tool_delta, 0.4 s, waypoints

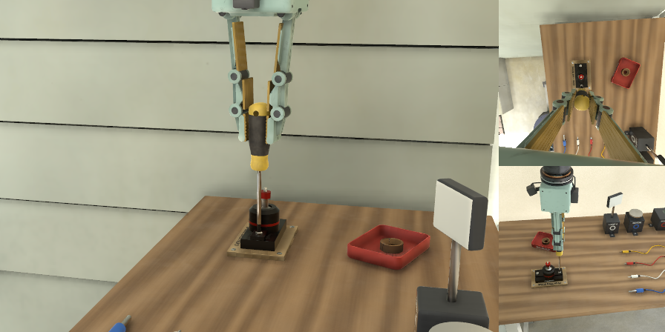R 16 180 945, 0 100 1, 91 0 -40, 30. Camera 1234, 0 25 97, 100 0 0

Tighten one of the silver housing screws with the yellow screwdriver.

R500500494500499463491
